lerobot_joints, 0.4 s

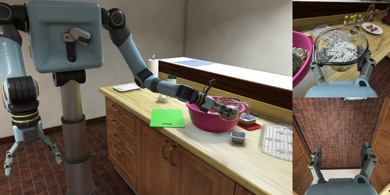R joints 29 0 86 0 -115 0, 516 -241 1099, 0 0 -100, 0 100 0, 104. L joints 7 25 86 -38 -57 -104, 529 580 1108, 54 76 -35, 83 -56 7, 91. Torso joints 703. Camera 1171 -272 1492, -81 50 -30, 53 85 0
{"right_j1.pos": 29.5, "right_j2.pos": 0.0, "right_j3.pos": 85.7, "right_j4.pos": 0.0, "right_j5.pos": -115.2, "right_j6.pos": 0.0, "right_grip.pos": 100, "left_j1.pos": 6.6, "left_j2.pos": 24.6, "left_j3.pos": 86.3, "left_j4.pos": -38.3, "left_j5.pos": -57.2, "left_j6.pos": -103.9, "left_grip.pos": 88, "t1.pos": 703.1}

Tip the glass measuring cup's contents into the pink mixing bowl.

{"right_j1.pos": 29.4, "right_j2.pos": 0.0, "right_j3.pos": 85.8, "right_j4.pos": 0.1, "right_j5.pos": -115.2, "right_j6.pos": 0.0, "right_grip.pos": 100, "left_j1.pos": -1.3, "left_j2.pos": 36.0, "left_j3.pos": 92.5, "left_j4.pos": -30.8, "left_j5.pos": -62.5, "left_j6.pos": -82.3, "left_grip.pos": 79, "t1.pos": 703.2}
